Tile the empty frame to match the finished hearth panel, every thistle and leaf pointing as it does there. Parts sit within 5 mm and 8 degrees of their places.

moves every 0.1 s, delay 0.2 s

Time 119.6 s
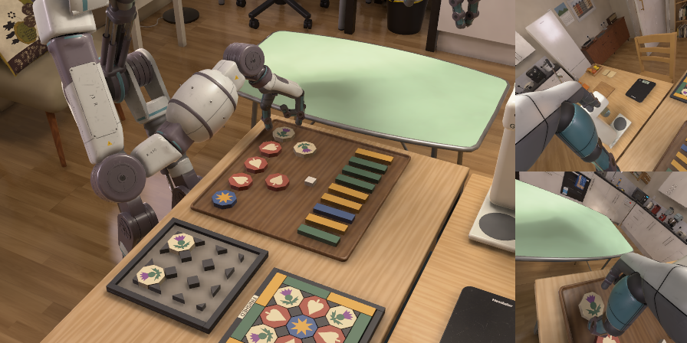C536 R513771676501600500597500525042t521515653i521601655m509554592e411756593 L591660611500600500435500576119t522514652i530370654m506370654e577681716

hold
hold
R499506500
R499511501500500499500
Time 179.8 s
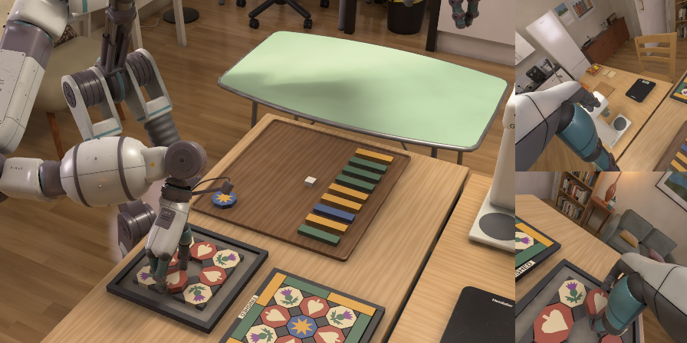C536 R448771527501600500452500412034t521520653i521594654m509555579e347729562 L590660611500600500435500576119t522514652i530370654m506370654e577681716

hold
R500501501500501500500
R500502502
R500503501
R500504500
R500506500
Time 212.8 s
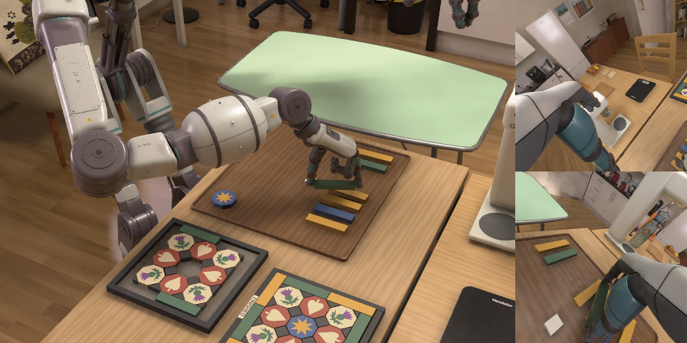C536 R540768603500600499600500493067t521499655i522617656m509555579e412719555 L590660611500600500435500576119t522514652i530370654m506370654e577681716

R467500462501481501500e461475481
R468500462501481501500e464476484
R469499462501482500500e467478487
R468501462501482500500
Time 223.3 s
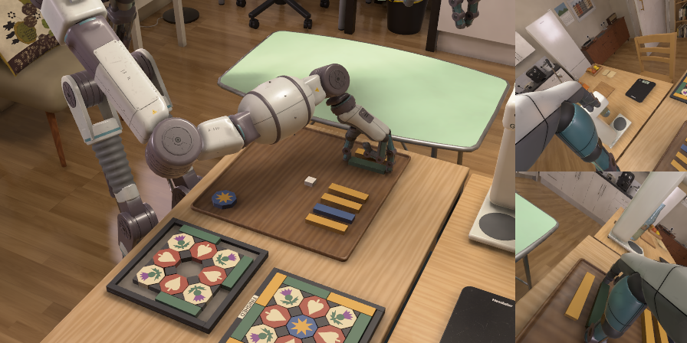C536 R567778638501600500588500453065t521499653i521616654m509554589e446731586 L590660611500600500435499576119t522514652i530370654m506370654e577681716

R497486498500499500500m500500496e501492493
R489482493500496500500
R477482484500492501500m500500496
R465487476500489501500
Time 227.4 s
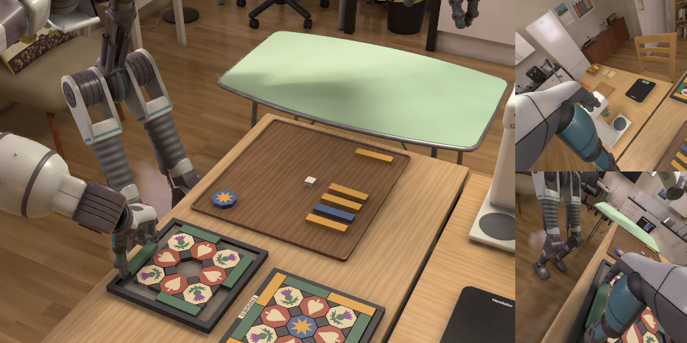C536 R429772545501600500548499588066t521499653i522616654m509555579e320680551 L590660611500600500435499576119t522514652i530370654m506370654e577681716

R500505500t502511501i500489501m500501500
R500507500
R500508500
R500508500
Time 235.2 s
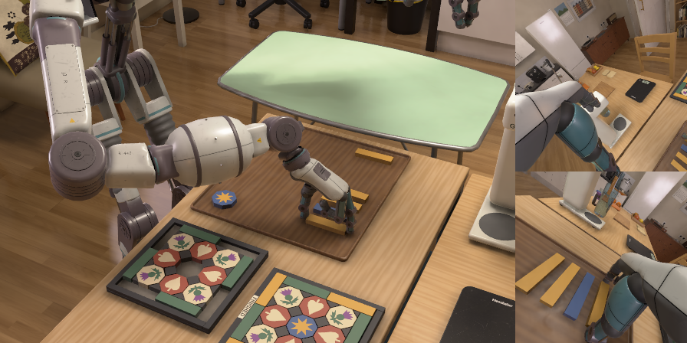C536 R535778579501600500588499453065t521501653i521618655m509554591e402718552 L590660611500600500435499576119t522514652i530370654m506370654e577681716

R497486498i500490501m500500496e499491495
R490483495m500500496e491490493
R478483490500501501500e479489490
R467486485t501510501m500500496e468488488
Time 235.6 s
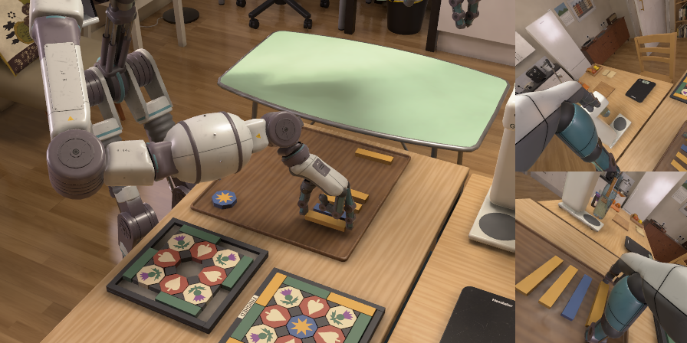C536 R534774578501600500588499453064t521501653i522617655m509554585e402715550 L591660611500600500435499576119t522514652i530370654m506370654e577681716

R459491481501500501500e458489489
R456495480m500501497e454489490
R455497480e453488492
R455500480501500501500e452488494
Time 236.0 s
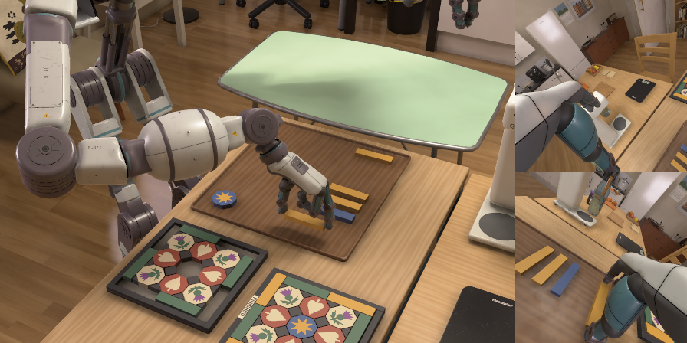C536 R519769572500600500588500452065t522500653i521617655m509554581e389711546 L590660611499600500435500576119t522514652i530370654m506370654e577681716

R455500479e453487497
R455500479e453485499
R456501479501500501500m500501499e454484500
R460502482e459485502
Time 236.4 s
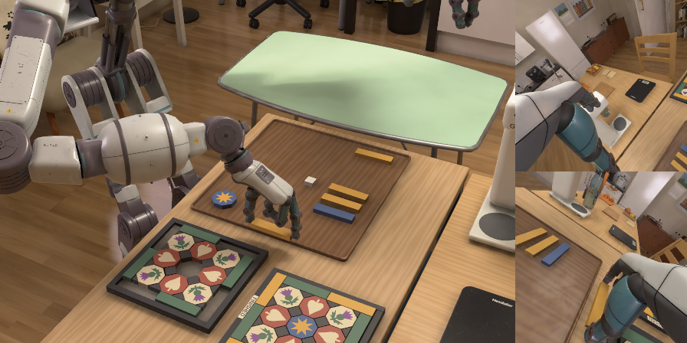C536 R500768563500600501588501452065t522500653i521617655m509555580e368706544 L590660611499600500435500576119t522514652i530370654m506370654e577681716

R466505485
R478505490500500501500
R490506495
R499504499
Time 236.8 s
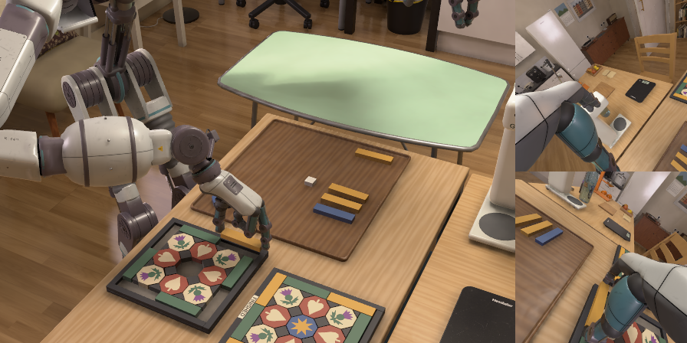C536 R484770556499600501588502452066t522500653i521617655m509556579e350700545 L590660611500600500435500576119t522514652i530370654m506370654e577681716

hold
R500501500
hold
hold
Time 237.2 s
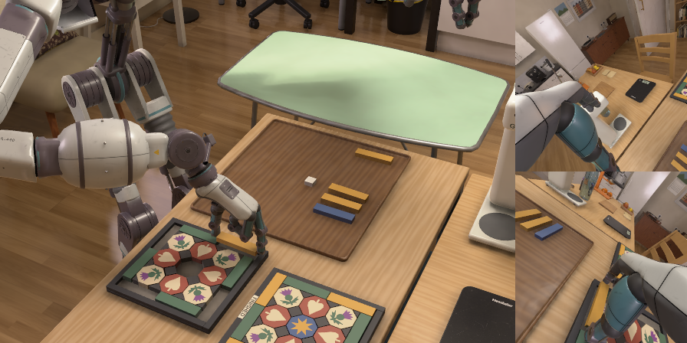C536 R483771556498600501588502452066t522500653i521617655m509556579e347700545 L591660611500600500435499576119t522514652i530370654m506370654e577681716

R500500501
R500501501500500501500
R499503501
R500504500
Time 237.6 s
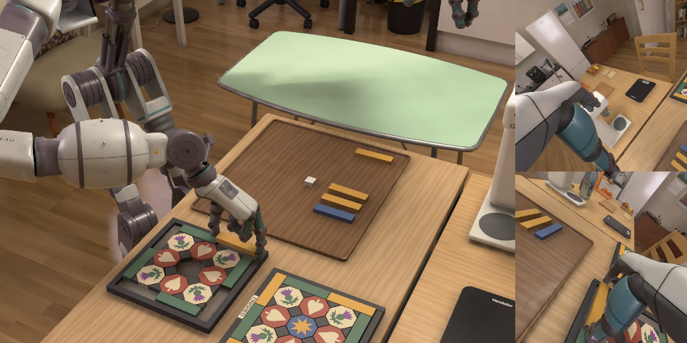C536 R482771556498600501588502452066t522500653i521617655m509556579e347700545 L590660611500600500435499576119t522514652i530370654m506370654e577681716

R500506500
R500506500
hold
hold
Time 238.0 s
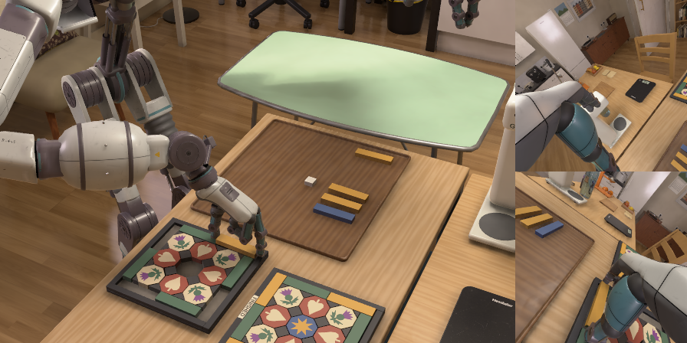C536 R482773556497600501588503452066t522500653i521617655m509556579e348701545 L590660611500600500435499576119t522514652i530370654m506370654e577681716

hold
Rt500505501i500496501
Rt499500500i500499500
Rt500499500i500501500
hold
Rt500499500i500501500
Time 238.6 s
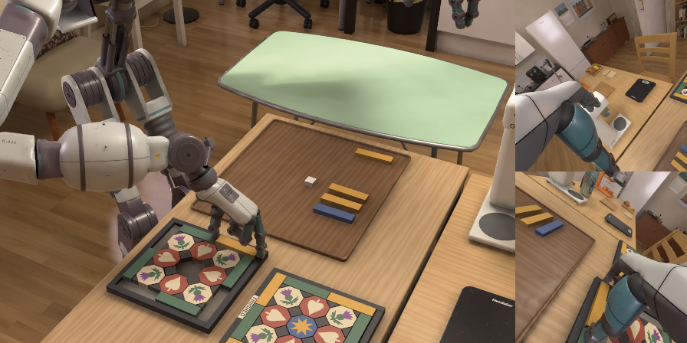C536 R482774556497600501588503452067t521499653i521618655m509556579e348701546 L590660611500600500435499576119t522514652i530370654m506370654e577681716

Rt500496500i500502500m500499503
Rt500493500i500506499m500499507
Rt500493500i500507499m500500507
R500501500t500495500m500500508
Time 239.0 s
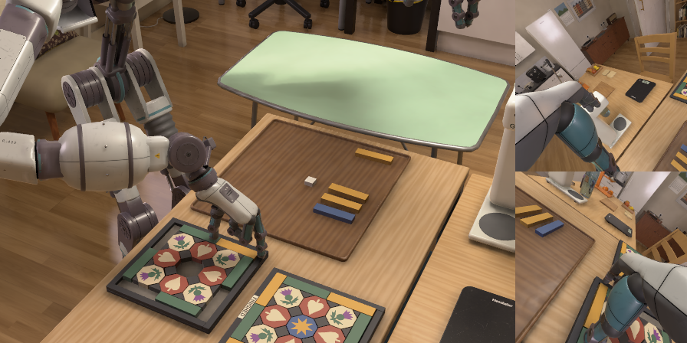C536 R482774556497600501588503452071t521496653i521621655m509555581e348701545 L590660611500600500435499576119t522514652i530370654m506370654e577681716

Ri500501500m500500507
Rm500499505
Rm500500503
hold
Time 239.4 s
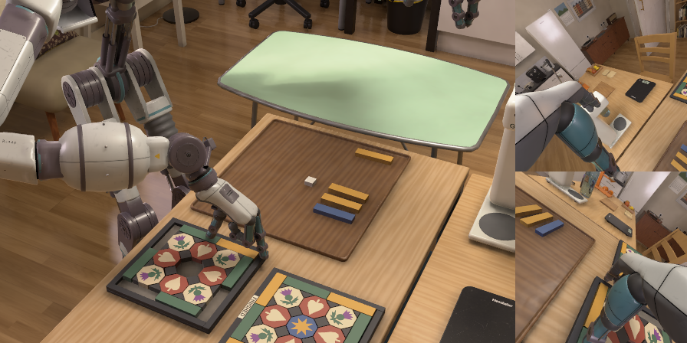C536 R482774556497600501588503452081t521489653i521626654m509555591e348701546 L590660611500600500435499576119t522514652i530370654m506370654e577681716

hold
hold
R500497500t500503501i500499501
R501494501t500506502i500495502m500499499
R505491504t500501500i500499500m500499500
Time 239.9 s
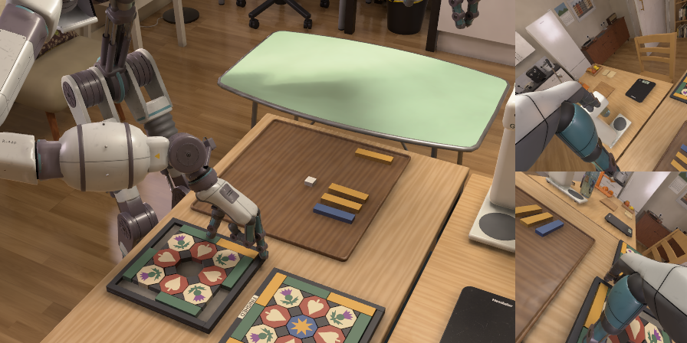C536 R482774556497600501588503452080t521490653i521626654m509555593e348701546 L590660611500600500435499576119t522514652i530370654m506370654e577681716

R512490509
R525492517500500499500t500498499m500500501e527506496
R537496524e540512497
R543498528e547517499
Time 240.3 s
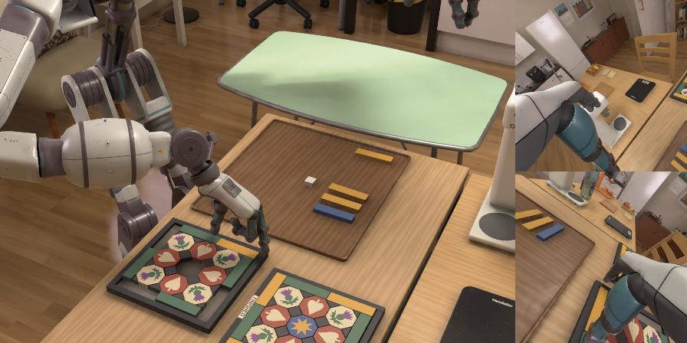C536 R485771558497600501588503452076t521493653i521624654m509554592e350701545 L590660611500600500435500576119t522514652i530370654m506370654e577681716

R543499529e549518501
R542500529499501499500e549517503
R542500529e549515506
R543499529e549513508
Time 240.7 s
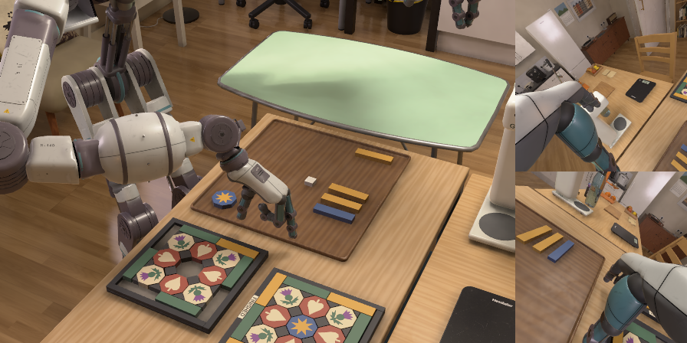C536 R502769569498600502588503452077t521492653i521624654m509554593e369707544 L591660611500600500435499576119t522514652i530370654m506370654e577681716

R542500529e548512510
R542500529499500499500e547512512
R543500528e547511514
R542500528e547509515
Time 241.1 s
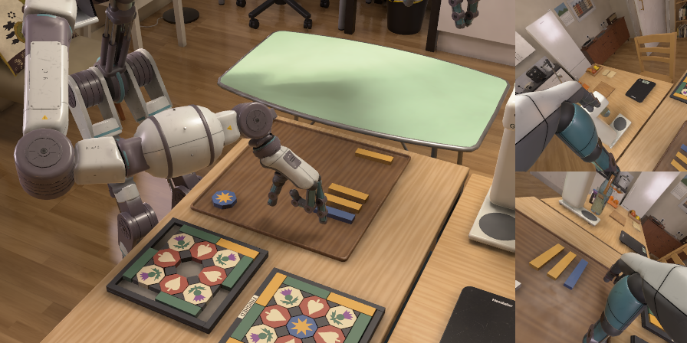C536 R520769581499600501587502451077t521492653i521624654m509554593e390713547 L590660611500600500435499576119t522514652i530370654m506370654e577681716

R541501528499500499500e544507516
R535502525e538507516
R528503520500500499500e529506514
R516505511e515505509
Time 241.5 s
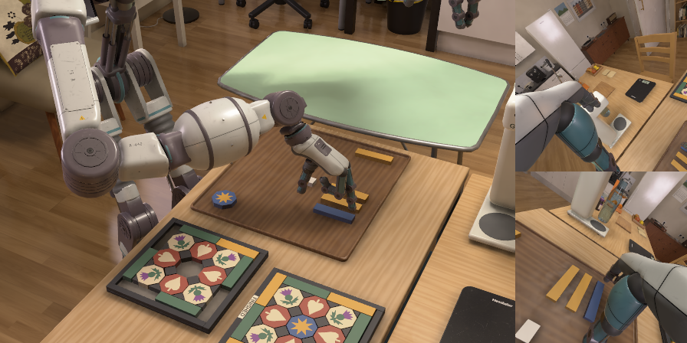C536 R538770593499600500587501451077t521492653i521624654m509554593e411717554 L590660611500600500435499576119t522514652i530370654m506370654e577681716

R506505503e504503504
Re499502501
R499501500500500499500
hold
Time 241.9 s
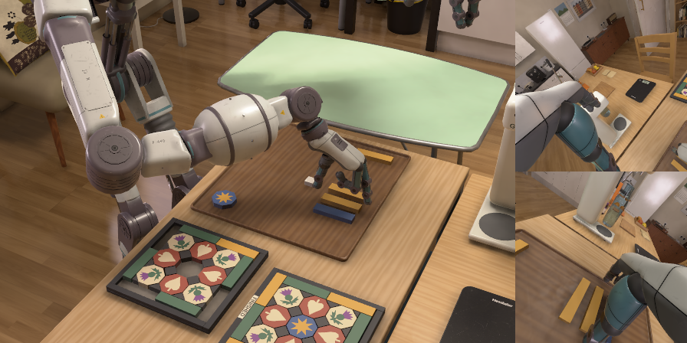C536 R546771598500600500587500451077t521492653i521624654m509554593e419719558 L591660611500600500435499576119t522514652i530370654m506370654e577681716

hold
R500506501
R500511501
R500514501
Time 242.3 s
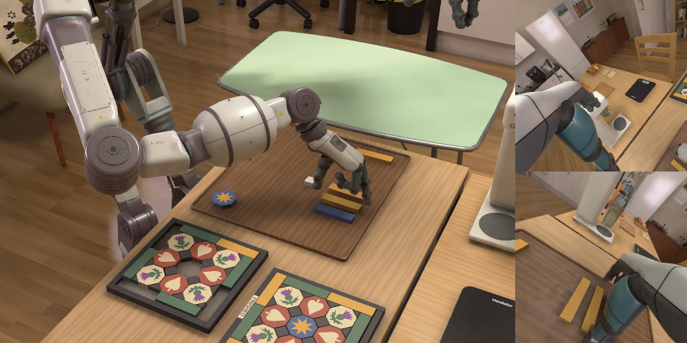C536 R546772598501600500587500451077t521492653i521624654m509554593e418719558 L590660611500600500435499576119t522514652i530370654m506370654e577681716

R500513500
R500509500
hold
hold
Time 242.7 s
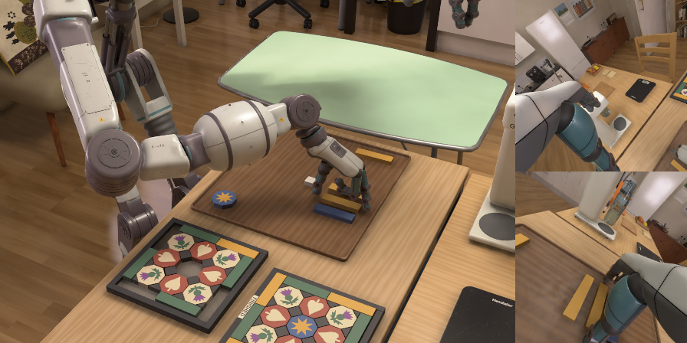C536 R546777599501600500587500451077t521492653i521624654m509554593e418722559 L590660611500600500435499576119t522514652i530370654m506370654e577681716

hold
Rt500503500i500497500
Rt500506500i500493500
Rt500506500
Rt500505500i500494500
Rt500506500i500493500
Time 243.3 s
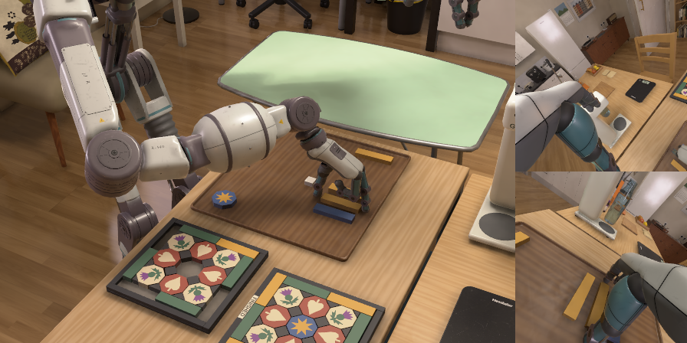C536 R546778599501600500587500451071t521495653i521620654m509554593e418722560 L590660611500600500435499576119t522514652i530370654m506370654e577681716

Rt500504501i500495501m500500499
Rt500508501i500493501m500500497
Rt500511502i501490502m500499496
Rt500511501m500500496
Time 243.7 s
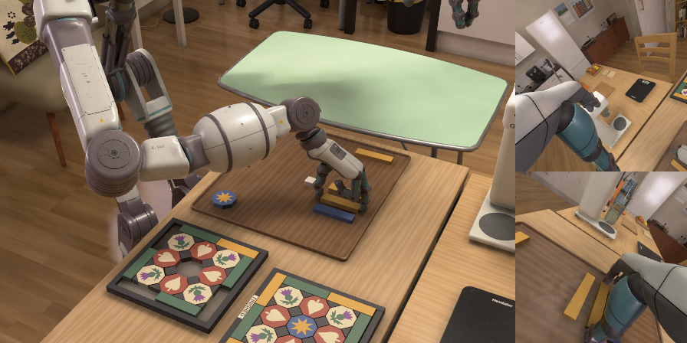C536 R546778599501600500587500451066t522498653i521616654m509554593e418722560 L590660611500600500435499576119t522514652i530370654m506370654e577681716

R500497500t500511501i501489501m500500496
R500494500m500500496
R498488497500499500500m500500496e499491494
R494483493500497500500e494487489
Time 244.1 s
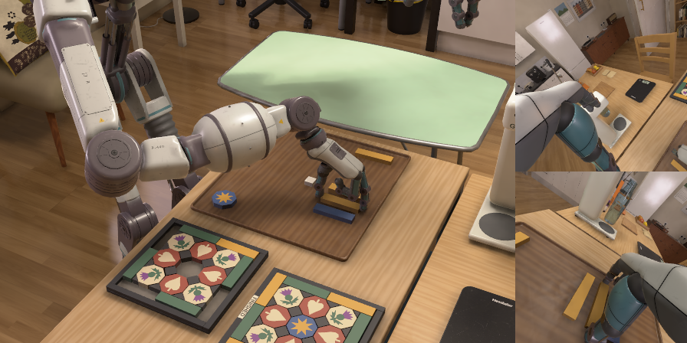C536 R546777599501600500587500451065t521499653i522616655m509554588e418722560 L590660611500600500435499576119t522514652i530370654m506370654e577681716

R485481482500491500500m500500496e479482481
R475484472500485500500e463479475
R469489464501482500500m500500497e454476473
R467495463501480500500m500501498e452475475
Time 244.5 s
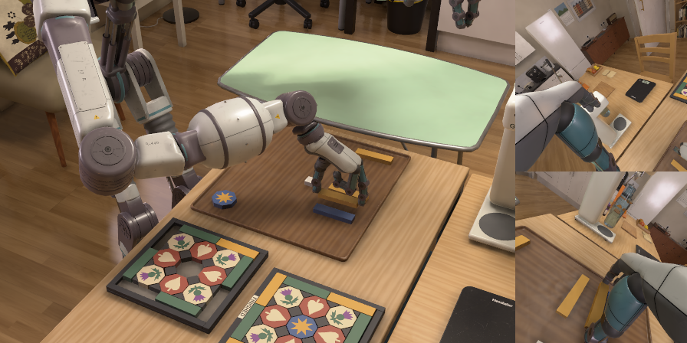C536 R543771596501600500590499457065t521499653i522615655m509554583e414717555 L591660611499600500435499576119t522514652i530370654m506370654e577681716

R467498462501480500500e452475479
R467499462501480500500m500502498e455474482
R467500462501480500500e458474485
R467501462501480500500e462475488
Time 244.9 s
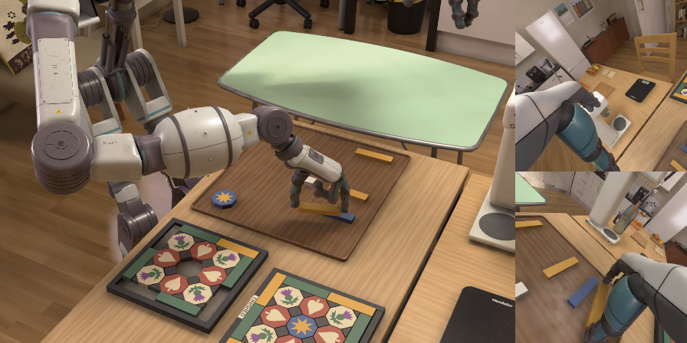C536 R531768582501600500598499480066t521499653i522615655m509555580e394707545 L590660611500600500435500576119t522514652i530370654m506370654e577681716

R468499462502480500500e466476490
R467500462502480500500e470480493
R467500462501480500500e473486496
R468500462501480500500e476491499
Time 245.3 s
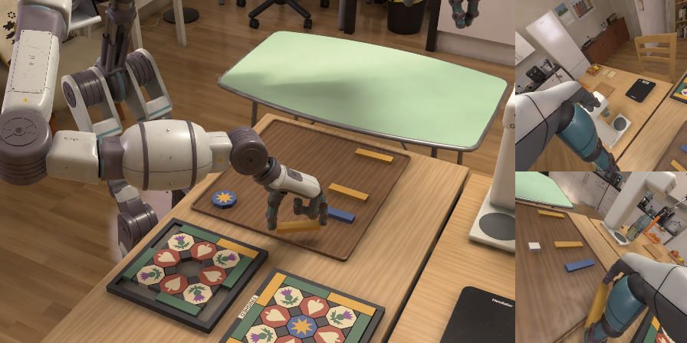C536 R515768565501600500599499513066t521499653i522615655m509556578e378696540 L590660611500600500435500576119t522514652i530370654m506370654e577681716

R467501462501480500500e480497501
R467500462501480500500e484500501
R467501463501480500500e488501501
R468500462500480500500e493501501
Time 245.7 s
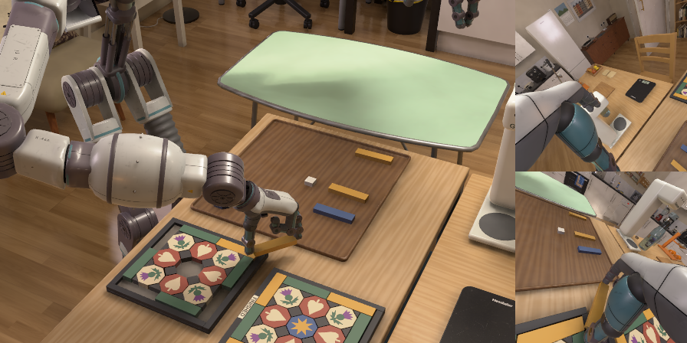C536 R501768549502600501591498541066t521499653i522615655m509556578e368692539 L590660611500600500435500576119t522514652i530370654m506370654e577681716

R468500462500480500500e497500501
R467501463501480501500e501499500
R467501463500480501500e504499499
R468502463500481500500e506499499
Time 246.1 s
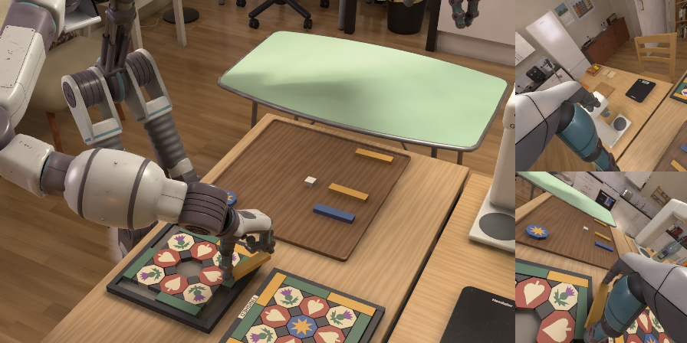C536 R488768533503600502575497566066t521499653i522615655m509556578e363693539 L590660611500600500435500576119t522514652i530370654m506370654e577681716

R472503468500483500500e508499499
R478504474500486501500t501511501i500490501e510499499
R487506485500492501500
R495507495
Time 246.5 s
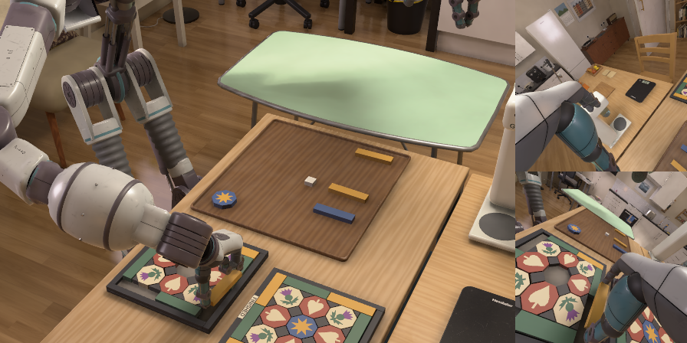C536 R474768518504600503554496584066t521499653i522615655m509556578e364692539 L590660611500600500435500576119t522514652i530370654m506370654e577681716

R499505500
R500501500499499501500
hold
R500500500
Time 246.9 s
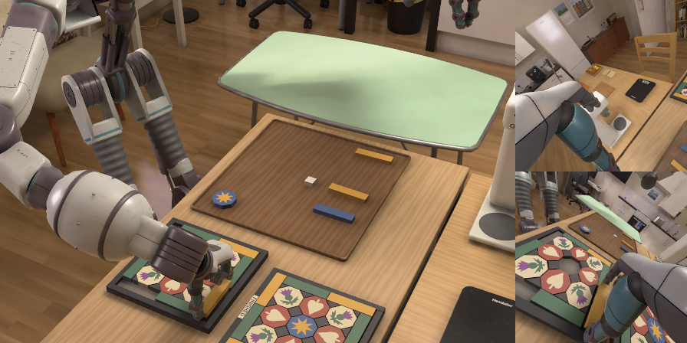C536 R471771514503600503548496587066t522499653i521615654m509556578e366693539 L590660611500600500435499576119t522514652i530370654m506370654e577681716

hold
R499501501500500501500
R499502501
R499503501
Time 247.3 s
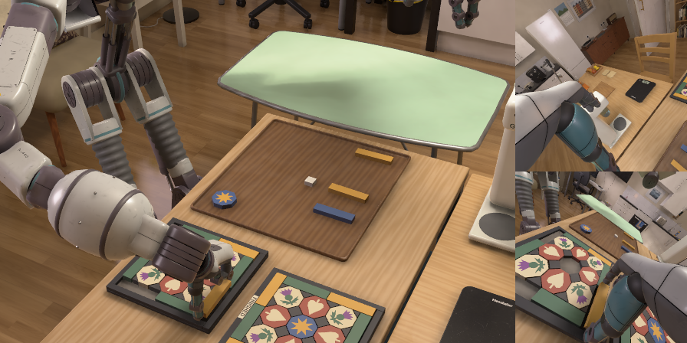C536 R471771514502600503548497588066t522499653i521615654m509556578e367693539 L590660611500600500435499576119t522514652i530370654m506370654e577681716

R499505500
R500506500
R500506500
R500504500
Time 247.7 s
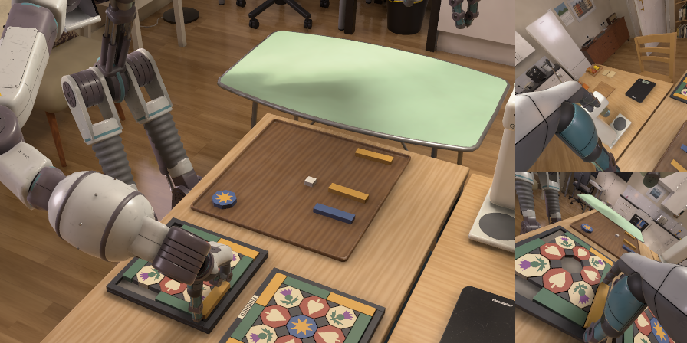C536 R470773515502600503548497588066t522499653i521615654m509556578e367694539 L590660611500600500435499576119t522514652i530370654m506370654e577681716

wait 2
Rt500509501i500492501
Rt500503500i500497500
Rt500499500i500501500
hold
Rt500499500i500501500
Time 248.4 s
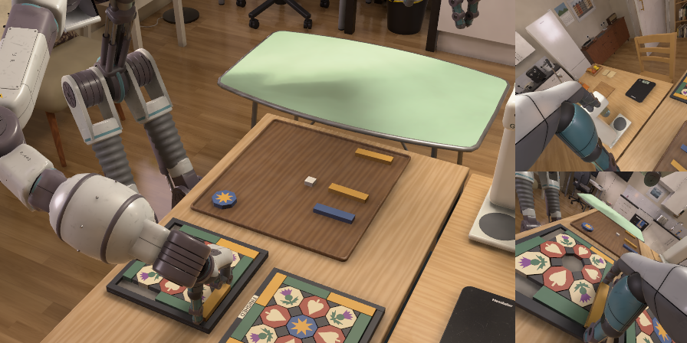C536 R470774515502600503548497588067t522499653i521616654m509556578e367694540 L590660611500600500435499576119t522514652i530370654m506370654e577681716

Rt500499500i500502500m500500502
Rt500495500i500506500m500499507
Rt500492500i501508500m500498509
Rm500498509
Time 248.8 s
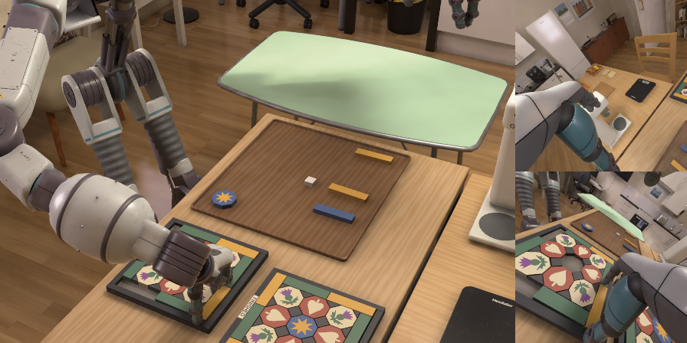C536 R470774515502600503548497588069t522497653i521618654m509556579e367694540 L590660611500600500435499576119t522514652i530370654m506370654e577681716

Rt500498500m500500507
hold
Rm500500503
hold
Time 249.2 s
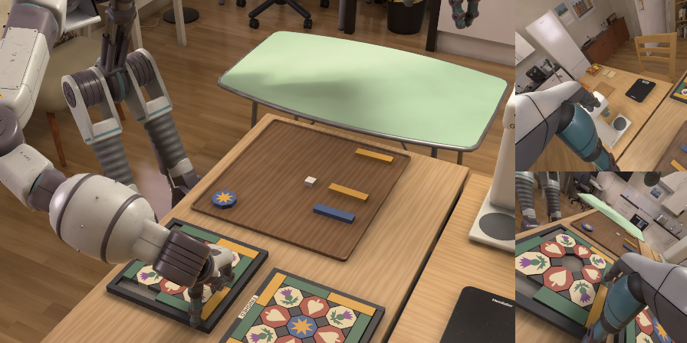C536 R470774515502600503548497588080t522489653i522626654m509554590e367694540 L590660611500600500435499576119t522514652i530370654m506370654e577681716

hold
R500497500t500502500i500499500
R501494501t500505501i500495501m500500498
R506491506500503500500t500501500i500498500m500501500
R512490514500507500500i500501500
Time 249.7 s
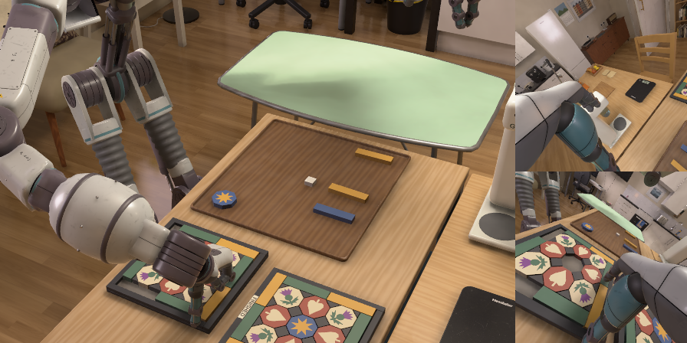C536 R470774515502600503548497588079t522490653i522625654m509554593e367694540 L590660611500600500435499576119t522514652i530370654m506370654e577681716

R521492525500512500500m500500501e493496499
R529496535500517500500e493497500
R534499539500519500500e496501501
R534499540500519500500e498502501
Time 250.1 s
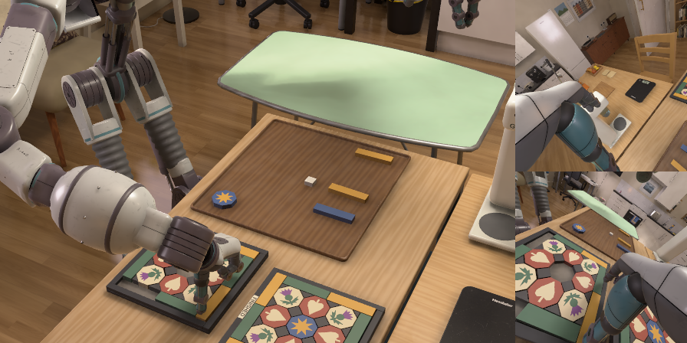C536 R476770520501600502556497583077t522492653i522624654m509555593e365693539 L590660611500600500435499576119t522514652i530370654m506370654e577681716

R534501541500520500500e501502500
R535500540500520499500e504500499
R535500540500519499500e509499499
R534499541500519499500
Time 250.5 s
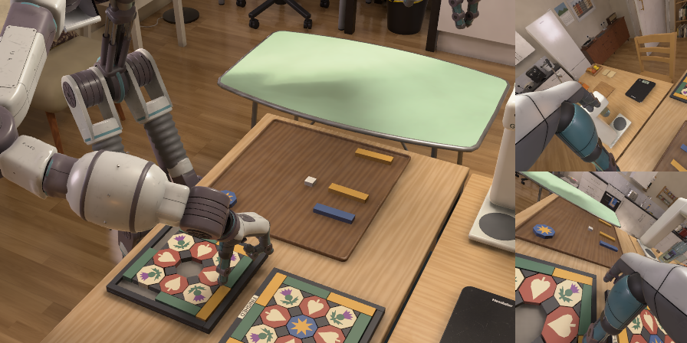C536 R490770537500600502577499563077t522492653i522624655m509554593e365693539 L590660611500600500435499576119t522514652i530370654m506370654e577681716

R534499541500520499500
R534500541500520500500
R535500540499520500500
R535500540499519499500e530509503
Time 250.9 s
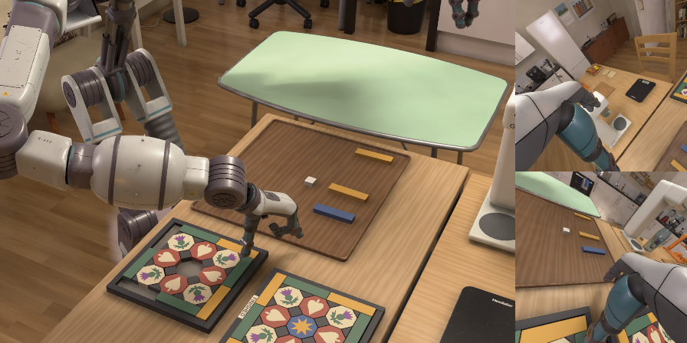C536 R504770554501600502592499539077t522492653i522624655m509554593e371693539 L590660611500600500435499576119t522514652i530370654m506370654e577681716

R535500541499519499500e532516506
R535500541499520499500e535522509
R535501541499520500500e539526513
R535500540499520500500e542527516
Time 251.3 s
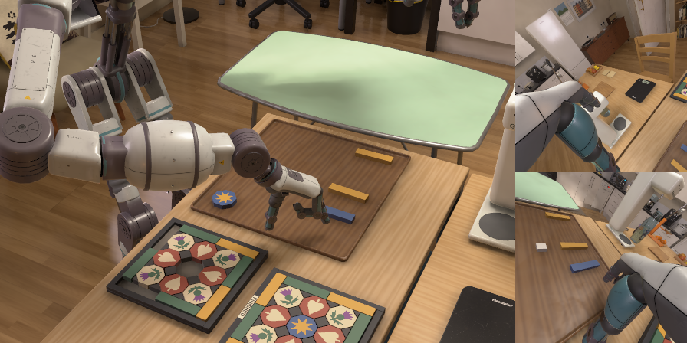C536 R519769571500600501599499511077t522492653i522624655m509554593e383697540 L590660611500600500435499576119t522514652i530370654m506370654e577681716

R535500540499520500500e545527520
R535501540499520499500e548526523
R535500540499519499500e551523526
R533502540499519500500e551522529
